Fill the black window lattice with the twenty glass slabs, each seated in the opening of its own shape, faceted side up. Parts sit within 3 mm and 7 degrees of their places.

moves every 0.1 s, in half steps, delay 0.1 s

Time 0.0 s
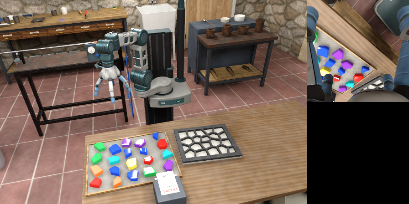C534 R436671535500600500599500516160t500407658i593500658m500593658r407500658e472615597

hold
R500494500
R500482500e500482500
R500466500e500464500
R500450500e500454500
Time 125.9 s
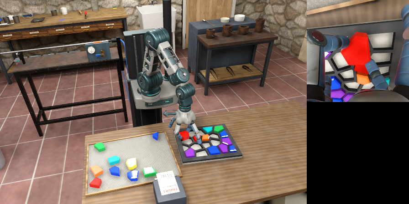C534 R534714492500600500565500576047t500467656i598500655m500533657r402500656e501597532

R522520505500468500500
R515524502500480500500
R506524500
R500516500
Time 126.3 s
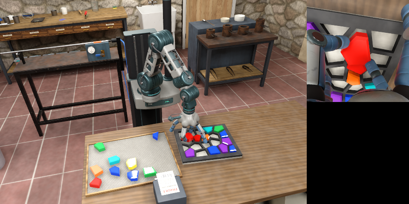C534 R538719493500600500549500587047t500467656i598500655m500533657r402500656e506599529

R498506500
hold
hold
R500500500500498500500
R498502500
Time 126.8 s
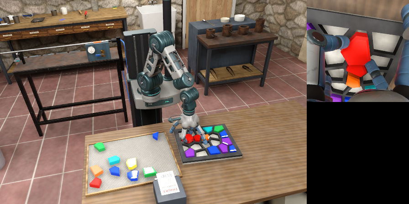C534 R538721493500600500549500587047t500467656i598500655m500533657r402500656e507600527

R498504499
R498504500
R500506500
R500508500
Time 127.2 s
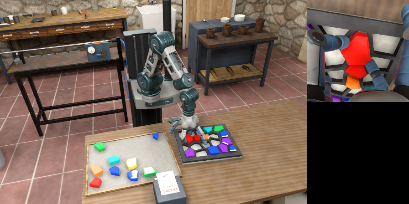C534 R538722493500600500548500588047t500467656i598500655m500533657r402500656e507600527

R500508500
R500508500
R500506500
hold
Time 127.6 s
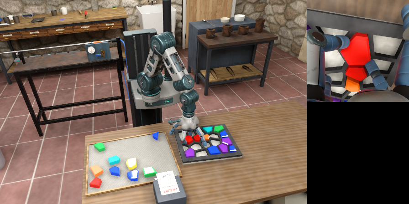C534 R538724493500600500548500588047t500467656i598500655m500533657r402500656e508601526

R500500500
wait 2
Rt500514495m500476489
Rt500505498m500492497
Rt500499500m500501500
Rt500497500m500503500
Rt500497500m500504500
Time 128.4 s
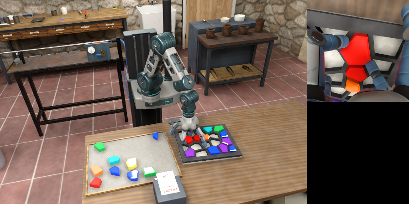C534 R538724493500600500548500588050t500466656i598500655m500535657r402500656e509601525

hold
Ri505500498r495500498
Rt500498500i515500492m500502500r486500492
Rt500498501i518500489r483500490
R500490500t500498501i516500489r483500488
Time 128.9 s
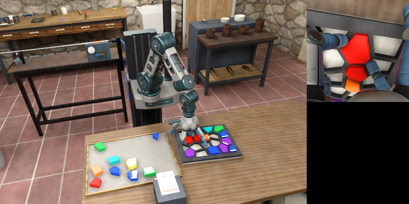C534 R538724493500600500548500588056t500463656i603500653m500538657r397500653e509601525

R500480500i512500491r487500490
R500470500t500499500i509500493r491500492
R500468500i506500495r494500495
R500478500
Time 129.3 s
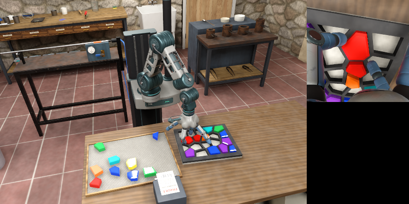C534 R538721493500600500548500588059t500461657i619500642m500539657r381500642e507600528

hold
Ri501500499
hold
hold
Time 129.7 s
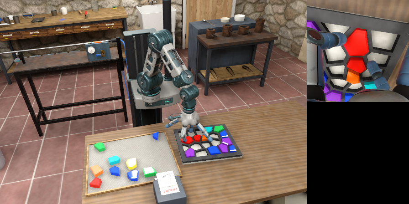C534 R538717493500600500548500588060t500460657i624500639m500539657r376500638e505599529

R490488494500506500500t500501500m500498500
R478476487500514500500t500506498i498500502m500490497r503500503
R461472477500528500500t500502500i500500499m500496500r501500500
R445478469500542500500t500508498i498500502m500489497r503500503
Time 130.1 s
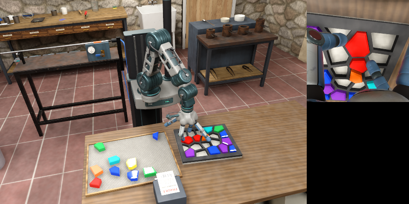C534 R535714491500600500554500584052t500463656i623500639m500535656r377500639e503598530

R429486456500556500500t500498502i501500499m500504502r498500498
R418490453500562500500t500498501
R413494450500564500500m500507502
R412498448500566500500r499500499
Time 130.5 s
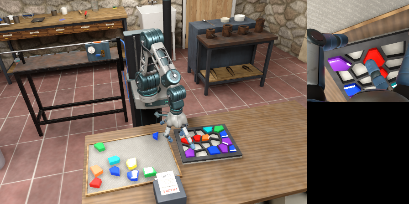C534 R520711482500600500583500556053t500463657i623500639m500535657r377500639e495597530

R414500448500566500500
R412500448500566500500
R413500450500564500500
R415500450500564500500
